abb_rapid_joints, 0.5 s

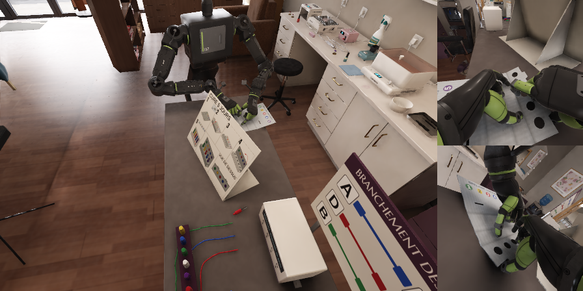R joints 52 39 -82 116 4 -53 62, 482 -39 15, 36 12 -93, 79 49 37, 36, tips 15 11 112, 15 82 112, 6 44 75, -9 40 66, -21 39 60. L joints 36 24 -47 95 44 -53 48, 515 -11 14, -10 -59 -80, -98 18 -1, 48, tips 17 -3 123, 16 -88 124, 6 -43 74, -10 -41 66, -22 -39 59. Torso joints 441. Base. Camera 1287 -509 842, -59 27 -76, 42 91 0
T_ROB_R: MoveAbsJ [51.8,39.2,-81.9,115.6,4.0,-53.3,62.3], vmax, fine, tool0;
T_ROB_R: g_MoveTo 36.3;
T_ROB_R: Set_thumb [14.9,11.3,111.8];
T_ROB_R: Set_index [15.3,81.5,112.5];
T_ROB_R: Set_middle [6.1,43.7,74.7];
T_ROB_R: Set_ring [-9.5,40.0,66.3];
T_ROB_R: Set_little [-20.7,39.1,59.6];
T_ROB_L: MoveAbsJ [36.2,24.0,-47.3,95.3,44.4,-52.7,48.3], vmax, fine, tool0;
T_ROB_L: g_MoveTo 47.6;
T_ROB_L: Set_thumb [17.3,-3.3,123.1];
T_ROB_L: Set_index [15.8,-88.4,124.1];
T_ROB_L: Set_middle [6.1,-43.4,74.4];
T_ROB_L: Set_ring [-9.9,-40.6,66.2];
T_ROB_L: Set_little [-21.6,-39.1,59.5];
Set_torso [440.9];
Set_base [0.0,0.0,0.0];

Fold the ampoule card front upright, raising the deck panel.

T_ROB_R: MoveAbsJ [61.8,39.4,-93.3,115.5,3.2,-52.9,72.0], vmax, fine, tool0;
T_ROB_R: g_MoveTo 35.0;
T_ROB_R: Set_thumb [14.9,12.9,111.6];
T_ROB_R: Set_index [15.2,81.3,112.7];
T_ROB_R: Set_middle [6.1,43.6,75.0];
T_ROB_R: Set_ring [-9.9,40.1,65.7];
T_ROB_R: Set_little [-21.2,39.2,59.7];
T_ROB_L: MoveAbsJ [35.7,23.7,-47.7,94.5,43.8,-52.3,48.1], vmax, fine, tool0;
T_ROB_L: g_MoveTo 46.6;
T_ROB_L: Set_thumb [11.3,-5.7,122.9];
T_ROB_L: Set_index [14.2,-90.2,124.1];
T_ROB_L: Set_middle [6.2,-43.5,74.7];
T_ROB_L: Set_ring [-10.0,-40.4,65.4];
T_ROB_L: Set_little [-21.4,-39.1,59.5];
